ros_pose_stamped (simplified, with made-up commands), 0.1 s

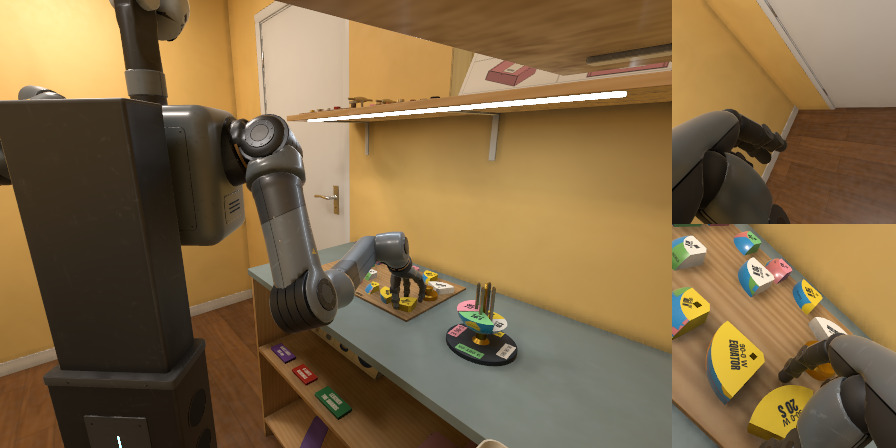R 310 -512 33, -1 5 -100, 79 -61 -4, 87, tips 17 21 123, 28 97 125, 6 153 102, -17 98 121. L 415 445 407, 0 -1 -100, -100 -1 0, 96, tips 17 13 122, 29 -106 123, 6 -107 125, -18 -107 121. Base. Camera -580 -383 495, 97 6 -25, 6 -100 -1
right_pose: {position: {x: 0.3098, y: -0.5117, z: 0.0331}, orientation: {x: -0.897, y: -0.440, z: -0.008, w: 0.025}}
right_gripper: {position: 0.0869}
right_thumb: {thumb_x: 0.0169, thumb_y: 0.0213, thumb_z: 0.1235}
right_index: {index_x: 0.0281, index_y: 0.0967, index_z: 0.1246}
right_middle: {middle_x: 0.0056, middle_y: 0.1527, middle_z: 0.1022}
right_ring: {ring_x: -0.0172, ring_y: 0.0979, ring_z: 0.1211}
left_pose: {position: {x: 0.4154, y: 0.4450, z: 0.4071}, orientation: {x: 0.710, y: -0.704, z: 0.003, w: 0.005}}
left_gripper: {position: 0.0960}
left_thumb: {thumb_x: 0.0169, thumb_y: 0.0127, thumb_z: 0.1220}
left_index: {index_x: 0.0291, index_y: -0.1060, index_z: 0.1235}
left_middle: {middle_x: 0.0056, middle_y: -0.1069, middle_z: 0.1246}
left_ring: {ring_x: -0.0180, ring_y: -0.1070, ring_z: 0.1210}
base: {forward: 0.0000, left: 0.0000, turn_left: 0.000}

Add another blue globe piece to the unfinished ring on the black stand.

right_pose: {position: {x: 0.3090, y: -0.5122, z: 0.0271}, orientation: {x: -0.898, y: -0.438, z: -0.004, w: 0.038}}
right_gripper: {position: 0.0888}
right_thumb: {thumb_x: 0.0163, thumb_y: 0.0205, thumb_z: 0.1229}
right_index: {index_x: 0.0282, index_y: 0.0973, index_z: 0.1249}
right_middle: {middle_x: 0.0056, middle_y: 0.1577, middle_z: 0.0952}
right_ring: {ring_x: -0.0173, ring_y: 0.0978, ring_z: 0.1211}
left_pose: {position: {x: 0.4162, y: 0.4435, z: 0.4076}, orientation: {x: 0.710, y: -0.704, z: 0.003, w: 0.005}}
